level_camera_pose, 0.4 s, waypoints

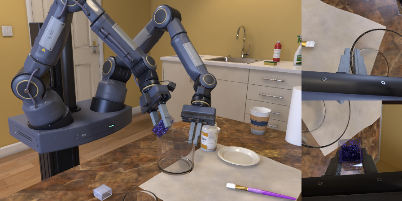R 41 289 758, 29 74 -61, 49 -66 -57, 36. L 142 349 791, -26 71 -66, -93 0 36, 6. Camera 457, 0 26 97, 100 -1 0
R510572440529574439549434443036 L535587448474571434407500536006

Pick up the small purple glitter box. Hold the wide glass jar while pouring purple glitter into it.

R512573440530560426563429469033 L535587448475571434406500535004
